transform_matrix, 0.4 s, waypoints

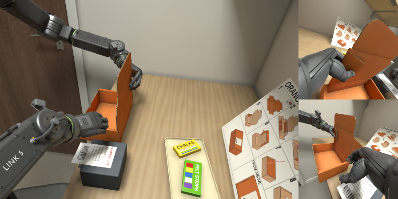R 349 -95 989, -3 52 -85, 94 30 15, 45, tips 13 11 105, 18 68 105, 3 68 105, -10 69 102, -23 71 92. L 502 103 994, -32 -87 -38, -94 35 0, 3, tips 12 -23 104, 17 -38 104, 3 -39 104, -11 -41 101, -22 -43 91. Base. Camera 394 -565 1442, 21 77 -60, 97 -21 7
right matrix: -0.331 0.943 -0.028 0.349 0.800 0.296 0.521 -0.095 0.500 0.150 -0.853 0.989; gripper: 0.045; thumb: 0.013 0.011 0.105; index: 0.018 0.068 0.105; middle: 0.003 0.068 0.105; ring: -0.010 0.069 0.102; little: -0.023 0.071 0.092
left matrix: -0.130 -0.938 -0.320 0.502 -0.356 0.346 -0.868 0.103 0.925 0.001 -0.379 0.994; gripper: 0.003; thumb: 0.012 -0.023 0.104; index: 0.017 -0.038 0.104; middle: 0.003 -0.039 0.104; ring: -0.011 -0.041 0.101; little: -0.022 -0.043 0.091
base: 0.000 0.000 0.000

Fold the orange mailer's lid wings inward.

right matrix: -0.069 0.995 0.068 0.365 0.717 0.003 0.697 -0.115 0.693 0.097 -0.714 0.990; middle: 0.003 0.069 0.105; ring: -0.010 0.070 0.102; little: -0.023 0.070 0.092
left matrix: -0.129 -0.939 -0.320 0.502 -0.356 0.345 -0.868 0.103 0.925 0.002 -0.379 0.993; gripper: 0.001; thumb: 0.015 -0.053 0.091; index: 0.015 -0.022 0.095; middle: 0.005 -0.025 0.094; ring: -0.010 -0.040 0.100; little: -0.023 -0.042 0.091
